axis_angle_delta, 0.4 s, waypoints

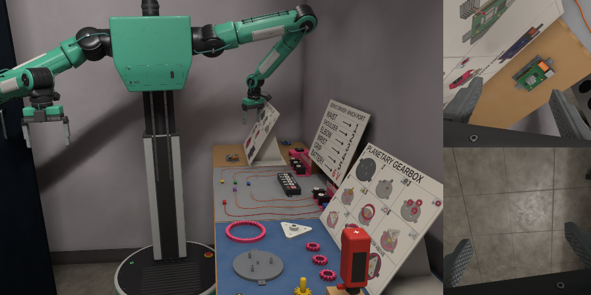R 455 -350 289, 0 0 -100, 0 100 0, 110. L -98 462 212, -14 -7 -99, 47 -88 0, 80. Base. Camera 1675 65 563, -96 13 -26, 14 99 -3

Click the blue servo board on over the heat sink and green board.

right position: 0.0 0.0 0.0
left position: -6.1 10.4 10.7; rotation: -0.07 0.23 -0.97 10.5
